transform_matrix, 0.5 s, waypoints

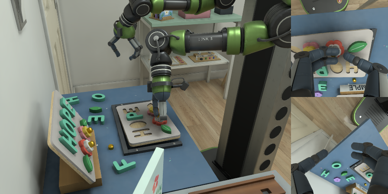R 376 -286 881, 0 0 -100, -66 75 0, 50, tips 0 -34 131, 12 33 132, -12 33 132. L 393 73 803, 0 0 -100, 33 94 0, 9, tips 0 17 129, 12 -9 125, -12 -10 126. Base. Camera 709 666 1268, -35 -79 -50, -91 41 0
right matrix: -0.749 -0.662 0.001 0.376 -0.662 0.749 -0.003 -0.286 0.002 -0.003 -1.000 0.881; gripper: 0.050; thumb: 0.000 -0.034 0.131; index: 0.012 0.033 0.132; middle: -0.012 0.033 0.132
left matrix: -0.943 0.332 0.002 0.393 0.332 0.943 0.000 0.073 -0.002 0.001 -1.000 0.803; gripper: 0.009; thumb: 0.000 0.017 0.129; index: 0.012 -0.009 0.125; middle: -0.012 -0.010 0.126
base: 0.000 0.000 0.000

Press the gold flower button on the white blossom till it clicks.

right matrix: -0.749 -0.662 0.001 0.376 -0.662 0.749 0.000 -0.287 -0.001 -0.001 -1.000 0.881; thumb: 0.000 -0.034 0.130
left matrix: -0.942 0.337 0.003 0.391 0.337 0.942 0.000 0.066 -0.003 0.001 -1.000 0.793; gripper: 0.036; index: 0.012 -0.038 0.136; middle: -0.012 -0.036 0.136
